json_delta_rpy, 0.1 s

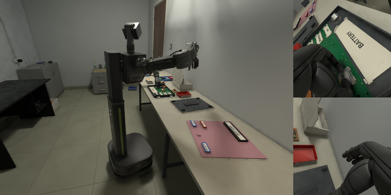R 491 -264 340, 0 0 -100, 90 44 0, 81, tips 13 -10 103, 18 89 104, 3 90 105, -11 90 102, -24 88 86. L 462 227 24, 0 0 -100, 28 96 0, 6, tips 14 -25 91, 15 -52 91, 5 -36 63, -8 -34 56, -18 -33 50. Base. Camera -370 -1087 572, 43 81 -41, 89 -46 1

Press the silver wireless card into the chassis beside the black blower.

{"left": {"position": {"x": 0.4, "y": 0.0, "z": -2.5}, "grip": 0.00, "ring": {"ring_x": 0.0, "ring_y": 0.1, "ring_z": -1.3}}}
